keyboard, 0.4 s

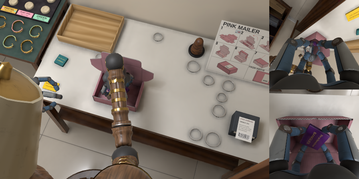R -100 1423 640, 0 100 0, -48 0 88, 80, tips 0 -49 179, 50 0 178, 0 50 179, -50 0 178. L -386 1285 544, 62 77 16, -77 55 32, 50, tips 0 34 179, 34 0 179, 0 -35 179, -35 0 179. Base. Camera 2301, -1 91 41, 100 1 0

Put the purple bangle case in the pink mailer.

R> d1 f48 w3 x15
